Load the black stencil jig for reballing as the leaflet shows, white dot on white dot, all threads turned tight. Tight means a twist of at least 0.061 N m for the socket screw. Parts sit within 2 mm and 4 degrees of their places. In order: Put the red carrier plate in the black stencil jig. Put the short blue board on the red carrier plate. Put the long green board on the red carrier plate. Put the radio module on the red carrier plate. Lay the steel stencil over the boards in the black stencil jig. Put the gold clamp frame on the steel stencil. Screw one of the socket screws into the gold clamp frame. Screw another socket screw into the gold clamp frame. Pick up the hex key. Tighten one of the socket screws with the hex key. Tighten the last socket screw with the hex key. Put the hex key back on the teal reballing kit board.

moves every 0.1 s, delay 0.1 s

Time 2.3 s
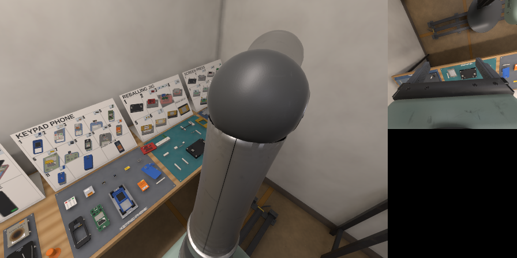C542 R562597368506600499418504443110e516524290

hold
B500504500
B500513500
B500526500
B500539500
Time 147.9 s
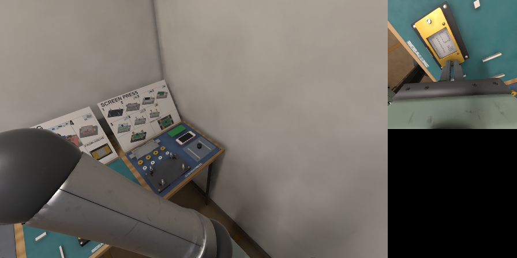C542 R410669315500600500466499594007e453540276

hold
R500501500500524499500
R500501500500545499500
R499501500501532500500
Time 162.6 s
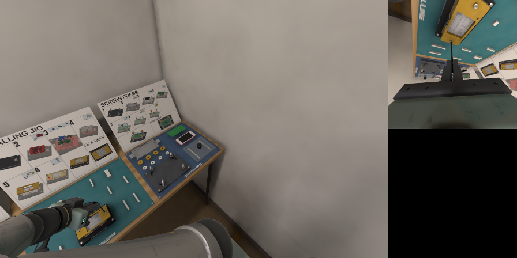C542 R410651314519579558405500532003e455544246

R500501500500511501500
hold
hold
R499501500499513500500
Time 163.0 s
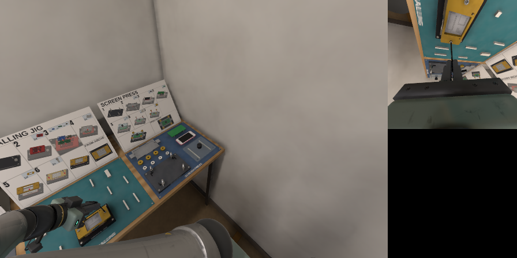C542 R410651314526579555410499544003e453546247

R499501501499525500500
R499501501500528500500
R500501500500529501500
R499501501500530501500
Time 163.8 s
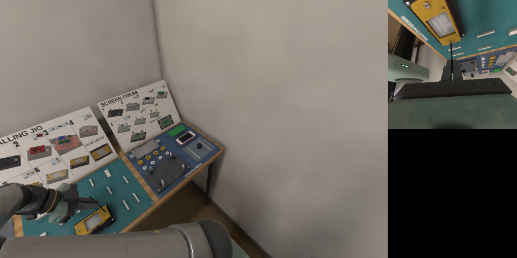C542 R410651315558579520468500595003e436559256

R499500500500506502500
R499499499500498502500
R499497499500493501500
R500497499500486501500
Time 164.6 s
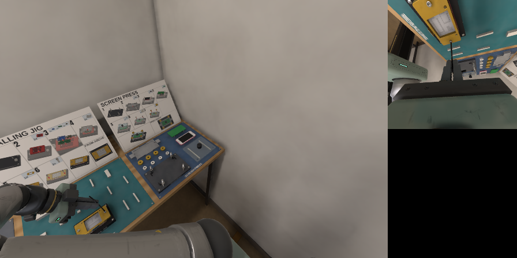C542 R410651314551580531448500585003e442554252

R500496499
R500497501
hold
hold
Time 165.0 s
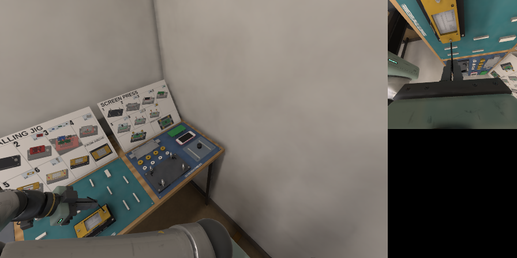C542 R410649314549580535441500581003e443552252

R496496509496500506500
R492492519491499513500
R490493528485499520500
R488497532481498525500
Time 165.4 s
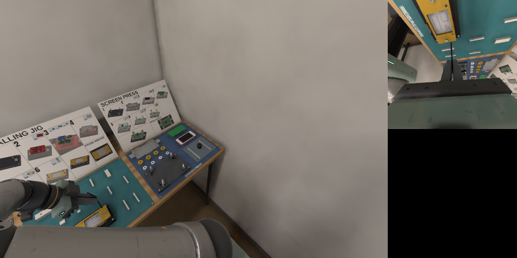C542 R407647320537589527441500581003e448545262

R488502535479498527500
R488507534479498528500
R488511531479498528500e513494556
R488512530479498528500e508503557
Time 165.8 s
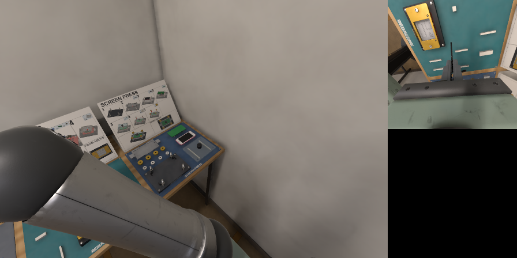C542 R402649335498600497438501579003e456539286

R485517529479498527500
R483521529478498527500
R480527528478498527500
R478533528479499526500
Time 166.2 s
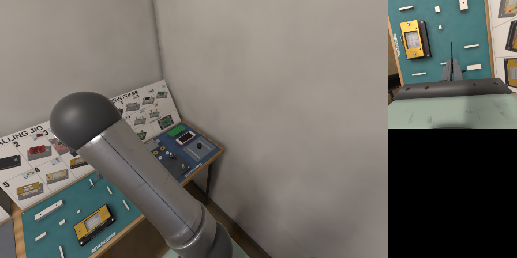C542 R395657348461585466436501576003e455549315

R480533523483499521500
R484529516488500515500
R491521507494500509500
R496513502
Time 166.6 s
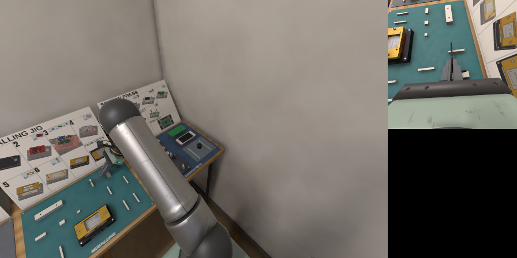C542 R388670357441562449435500576003e453567335

R499506500
R500504499
R500503499
hold
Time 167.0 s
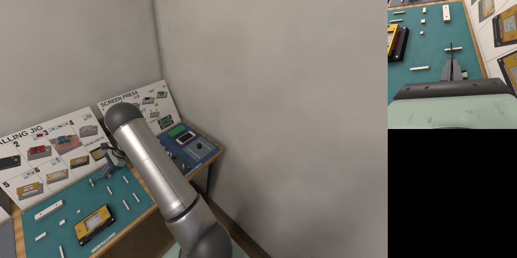C542 R387673357440561448434499575003e452569336

hold
R500500500499500500510
hold
hold
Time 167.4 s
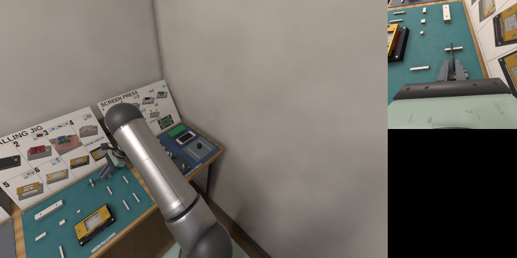C542 R387673357440561448434500576013e452569336

hold
R500499500500500500527
R502492500
R504481499
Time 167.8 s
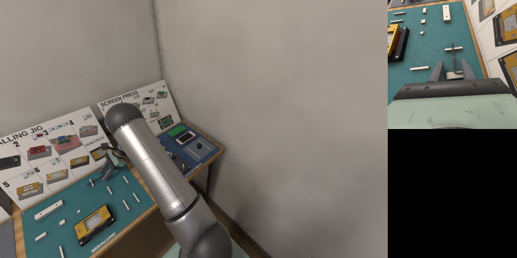C542 R387672357440561448434500576040e453568336

R511471497
R517466496e512472485
R518469496
R514475495
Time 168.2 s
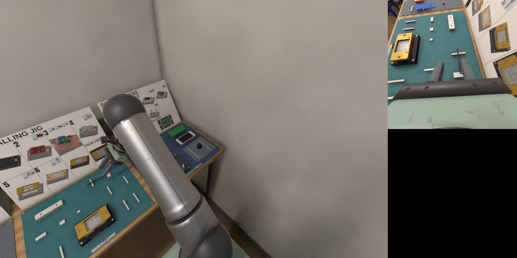C542 R393658355440561448435500576040e458557330

R510486498
R504495499
hold
hold
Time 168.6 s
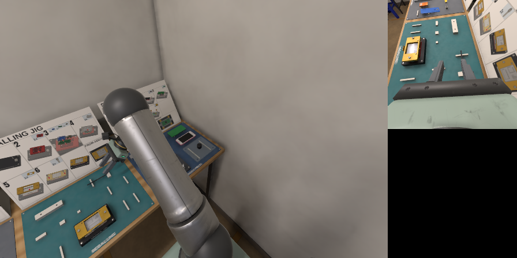C542 R396655355440561448435500576040e460554329

hold
hold
hold
hold
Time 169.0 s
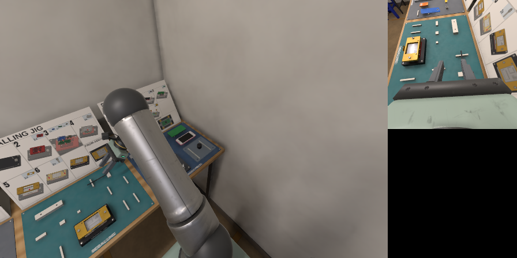C542 R396655355440561448434500575040e460554329

hold
hold
hold
hold
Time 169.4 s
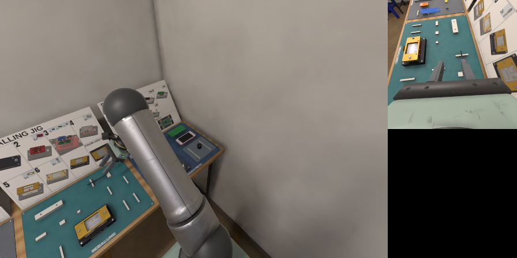C542 R396655355440561448434500575040e460554329

done
